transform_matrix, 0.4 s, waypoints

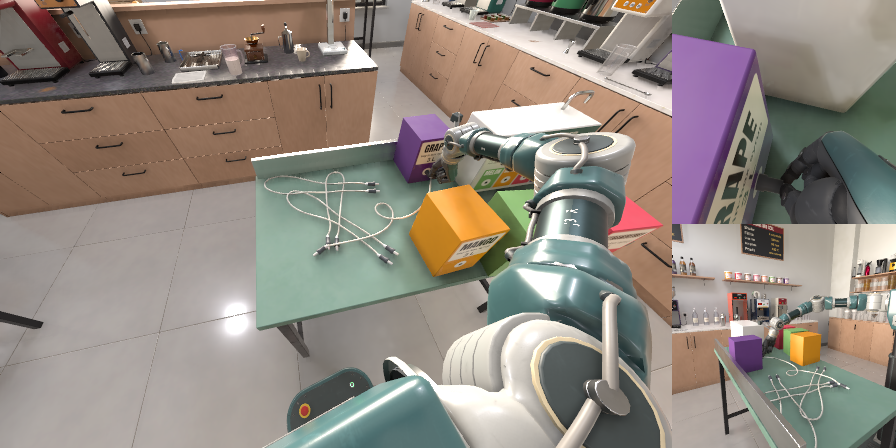R 576 -610 65, 54 30 -79, -28 -82 -50, 0, tips 13 58 117, 14 73 126, 7 46 62, -10 43 56, -22 42 51. Base. Camera 113 -35 611, 56 -24 -79, -40 -92 0
matrix: 0.794 -0.284 0.538 0.576 -0.494 -0.817 0.298 -0.610 0.355 -0.502 -0.789 0.065; gripper: 0.000; thumb: 0.013 0.058 0.117; index: 0.014 0.073 0.126; middle: 0.007 0.046 0.062; ring: -0.010 0.043 0.056; little: -0.022 0.042 0.051
base: 0.000 0.000 0.000

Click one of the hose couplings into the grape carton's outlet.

matrix: 0.791 -0.279 0.545 0.575 -0.493 -0.818 0.296 -0.612 0.363 -0.503 -0.784 0.065; thumb: 0.018 0.067 0.111; index: 0.022 0.030 0.110; middle: 0.007 0.045 0.065; ring: -0.010 0.042 0.058; little: -0.022 0.041 0.051
base: 0.000 0.000 0.004
